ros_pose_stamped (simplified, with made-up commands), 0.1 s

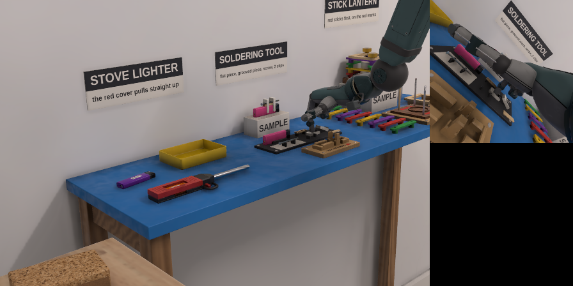R 566 170 21, 37 9 -93, 88 31 37, 12, tips 123 19 42, 21 51 124, 5 40 64. Base. Camera -535 919 391, 88 -39 -29, -41 -91 -4
pose: {position: {x: 0.5655, y: 0.1704, z: 0.0213}, orientation: {x: 0.571, y: 0.798, z: 0.144, w: 0.126}}
gripper: {position: 0.0116}
thumb: {thumb_x: 0.1232, thumb_y: 0.0191, thumb_z: 0.0417}
index: {index_x: 0.0205, index_y: 0.0514, index_z: 0.1238}
middle: {middle_x: 0.0052, middle_y: 0.0400, middle_z: 0.0639}
base: {forward: 0.0000, left: 0.0000, turn_left: 0.000}

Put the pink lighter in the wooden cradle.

pose: {position: {x: 0.5650, y: 0.1725, z: 0.0214}, orientation: {x: 0.571, y: 0.798, z: 0.144, w: 0.126}}
gripper: {position: 0.0118}
thumb: {thumb_x: 0.1233, thumb_y: 0.0190, thumb_z: 0.0417}
index: {index_x: 0.0207, index_y: 0.0511, index_z: 0.1238}
middle: {middle_x: 0.0052, middle_y: 0.0400, middle_z: 0.0638}
base: {forward: -0.0001, left: 0.0000, turn_left: 0.000}
